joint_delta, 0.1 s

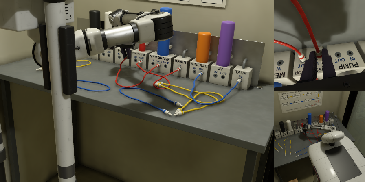R joints 46 100 -92 108 74 -68 60, 824 88 75, 49 7 -87, -14 99 0, 12. Torso joints 590. Base. Camera -470 -717 479, 81 46 -36, 51 -86 4

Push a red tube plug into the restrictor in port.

R478491473469468488562488
